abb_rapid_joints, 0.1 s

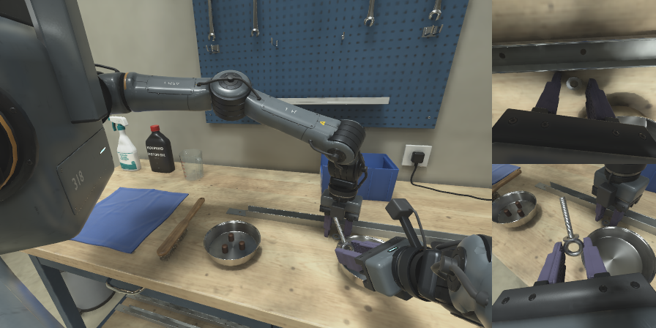R joints 87 52 -111 93 -22 40 -133, 517 -133 108, -3 86 -51, 99 9 10, 31. L joints 90 -11 -129 40 -63 29 9, 608 15 12, -1 0 -100, 66 -75 0, 40. Torso joints 468. Base. Camera 232 -416 452, 26 89 -38, 95 -30 -5
T_ROB_R: MoveAbsJ [86.7,52.4,-111.1,92.7,-22.1,40.4,-132.8], vmax, fine, tool0;
T_ROB_R: g_MoveTo 30.7;
T_ROB_L: MoveAbsJ [89.8,-10.5,-128.8,40.3,-62.6,28.8,9.3], vmax, fine, tool0;
T_ROB_L: g_MoveTo 40.0;
Set_torso [467.8];
Set_base [0.0,0.0,0.0];

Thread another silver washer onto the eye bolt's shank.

T_ROB_R: g_MoveTo 1.4;
T_ROB_L: MoveAbsJ [89.6,-10.6,-128.9,40.0,-62.5,28.9,9.3], vmax, fine, tool0;
T_ROB_L: g_MoveTo 0.1;
